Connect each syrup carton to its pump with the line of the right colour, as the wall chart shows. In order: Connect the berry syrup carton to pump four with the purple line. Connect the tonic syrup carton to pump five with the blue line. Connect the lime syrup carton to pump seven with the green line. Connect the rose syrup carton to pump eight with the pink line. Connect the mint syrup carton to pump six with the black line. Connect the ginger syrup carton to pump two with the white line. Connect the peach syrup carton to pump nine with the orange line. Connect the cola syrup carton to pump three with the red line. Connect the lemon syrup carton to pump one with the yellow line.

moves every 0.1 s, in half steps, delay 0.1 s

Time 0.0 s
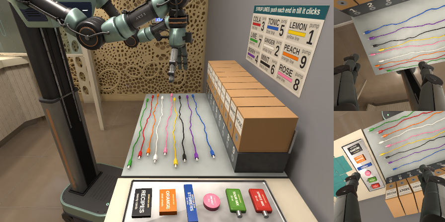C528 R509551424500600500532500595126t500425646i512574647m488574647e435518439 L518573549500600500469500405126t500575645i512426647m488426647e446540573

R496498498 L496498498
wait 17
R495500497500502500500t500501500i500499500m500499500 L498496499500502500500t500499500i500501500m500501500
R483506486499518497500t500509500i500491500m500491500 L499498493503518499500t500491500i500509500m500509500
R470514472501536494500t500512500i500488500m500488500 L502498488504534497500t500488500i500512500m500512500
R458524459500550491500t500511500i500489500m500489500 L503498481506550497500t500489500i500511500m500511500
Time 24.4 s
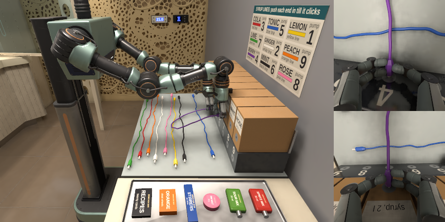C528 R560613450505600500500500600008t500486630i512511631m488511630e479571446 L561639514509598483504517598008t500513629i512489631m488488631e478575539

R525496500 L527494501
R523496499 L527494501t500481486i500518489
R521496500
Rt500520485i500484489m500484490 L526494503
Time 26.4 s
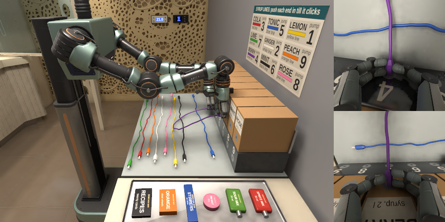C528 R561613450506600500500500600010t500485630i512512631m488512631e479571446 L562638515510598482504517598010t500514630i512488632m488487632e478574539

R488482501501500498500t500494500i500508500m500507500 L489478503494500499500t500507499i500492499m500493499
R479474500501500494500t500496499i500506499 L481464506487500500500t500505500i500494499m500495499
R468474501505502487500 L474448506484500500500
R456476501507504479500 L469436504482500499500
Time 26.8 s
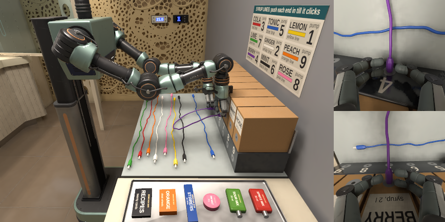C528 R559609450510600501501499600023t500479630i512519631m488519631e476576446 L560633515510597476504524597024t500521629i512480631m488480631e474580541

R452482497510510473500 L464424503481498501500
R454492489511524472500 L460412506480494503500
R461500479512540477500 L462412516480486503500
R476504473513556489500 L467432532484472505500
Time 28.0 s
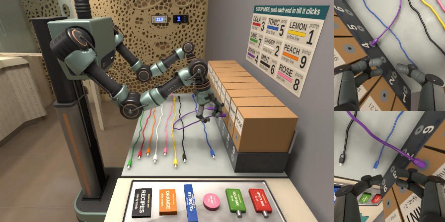C528 R547610435528596493588477540025t500478629i512520631m488520631e461592440 L547610545527593476424536555025t500522630i512479631m488480631e461594561

R497530467510556507500 L492508575501432514500
R497552467506542514500 L492516575505438516500
R499566468503524520500 L492530573512450520500
R499572472502510522500 L493554571520464527500
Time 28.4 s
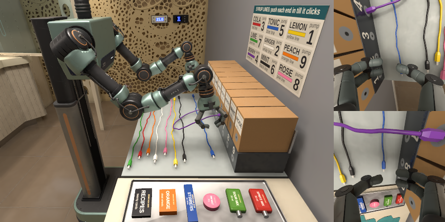C528 R547617429519598490598481507025t500478629i512520631m488520631e462591437 L545612559525596488405527518025t500522630i512479631m488480631e460594567

R499556481500502516500 L495568563522480530500
R498528492 L495566552522492530500
L494550536517500523500
R496496500500500500500 L496524516509502512500
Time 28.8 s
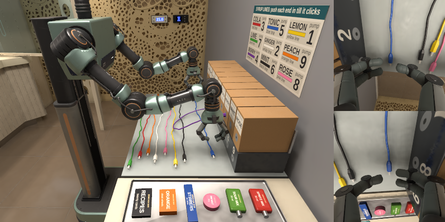C528 R547629425507599490600493502025t500478629i512520631m488520631e465589434 L544626573505600506400505502025t500522630i512479631m488480631e465590568

hold
R498498499
hold
hold
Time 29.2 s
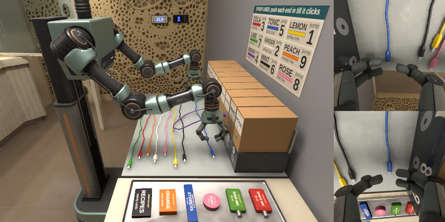C528 R547629425507599490600493502025t500478629i512520631m488520631e465589434 L544629576500599511400500503025t500522630i512479631m488480631e466589567

L497498501
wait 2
R499524497 L502526505500498500500
R503552495 L504554509501496498500
R502568492501502498500 L504568509501494498500
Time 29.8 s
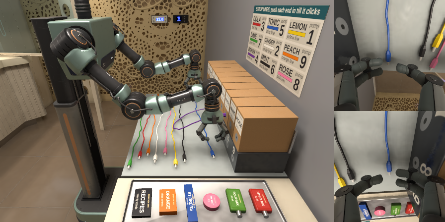C528 R547631424507599490600493502025t500478629i512520631m488520631e465589434 L544631576500599511400500503025t500522630i512479631m488480631e466589567

R504564493501502498500 L504562509
R501550494 L501548507
R500530496 L497530505
R497512496 L497512501
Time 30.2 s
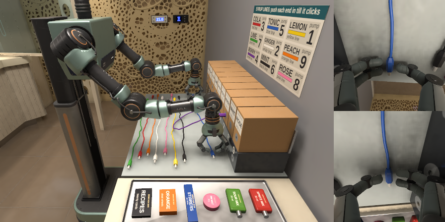C528 R548644423507599490600493501025t500478629i512520631m488520631e464589433 L545645578500599511400500500025t500522630i512479631m488480631e466590567

hold
L498498499
Rt500506500i500496500m500495499 Lt500494500i500504500m500505500
Rt500507500i500495500 Lt500493500i500505500
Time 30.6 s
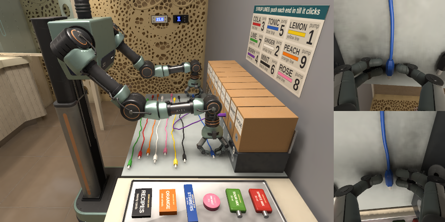C528 R548646423507599490600493501024t500479629i512520631m488520631e464590433 L545646578500599511400500500025t500522630i512479631m488480631e465590567

Ri500495500m500495500 Li500505500m500505500
Ri500495500m500495500 Li500505500m500506500
Rt500502500i500495500m500495500 Lt500498500i500505500m500505500
Rt500502500i500495500m500495500 Lt500502500i500505500m500501500
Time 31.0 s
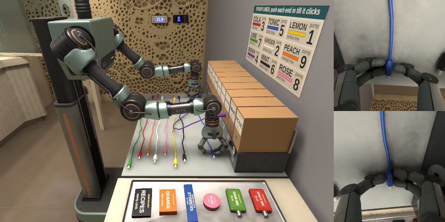C528 R548646423507599490600493501013t500485629i512515631m488515631e464590433 L545646578500599511400500500013t500515630i512485631m488485631e465590567

Rt500499500i500499500m500499500 Lt500501499i500501499m500501499
Rt500501498i500499498m500498498 Lt500498498i500501499m500503498
R497500501t500504496i500497497m500496497 Lt500496497
Rt500503498i500498499m500498499 Lt500496498i500502499m500503499
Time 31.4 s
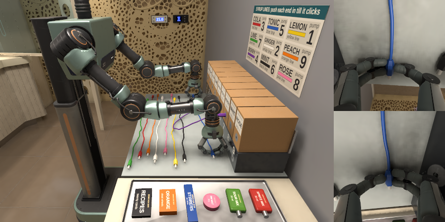C528 R548646423507599490600493501010t500485629i512513630m488512631e464590433 L545646578500599511400500500012t500516629i512487631m488487631e465590567

Rt500503499i500498500m500497499 Lm500503499
Lt500498500
Rt500504499i500497499m500496498
R498492499t500505498i500496498 L497492501i500503499m500503499
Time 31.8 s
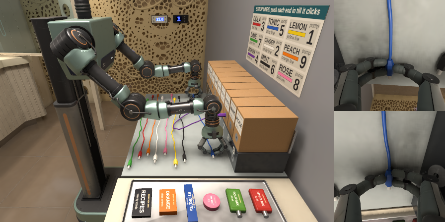C528 R548646423507599490600493501010t500485629i512512630m488512631e464590433 L545646578500599511400500500010t500515629i512487631m488488630e465590567

R498484499 L497484501
R498474499t500506497i500495498m500494497 L498476499
R497468501 L498468499t500496498i500503499m500504499
R498466499 L498464499t500495498
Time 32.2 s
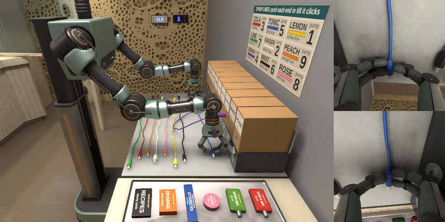C528 R548643423507599490600493501009t500486629i512512630m488512631e464590433 L545644578500599511400500500009t500515629i512488630m488488630e465590567

R498466499 L497466501m500505498
R498478499 L497478501t500494497i500504498
Lt500493497i500505498m500506497
Li500505497
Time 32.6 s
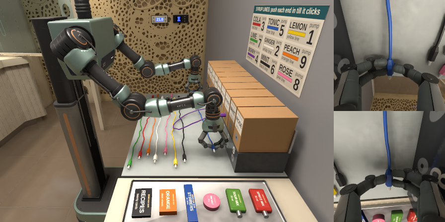C528 R548638423507599490600493501009t500486629i512512631m488512631e464589432 L545638578500599511400500500009t500515630i512488631m488488631e466590568

hold
hold
hold
hold
R470478500500502500500t500508496i500493496m500493496 L488478498498502499500t500491495i500507497m500508496
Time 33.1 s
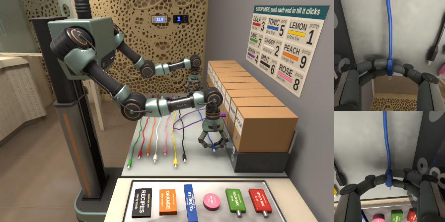C528 R548638423507599490600493501009t500486629i512512631m488512631e465589432 L545638578500599511400500500009t500514630i512488631m488488631e466589568

R442460498502506501500t500512493i500490494m500489494 L474460497t500490494i500508496m500509495
R416454496505506496500 L451452499496502495500t500489494m500510495
R404456492506504489500t500513493i500489494m500488494 L430456494493504492500t500489493i500509495m500511494
R399464489508502486500t500513492i500488493 L417464494491502486500i500510495
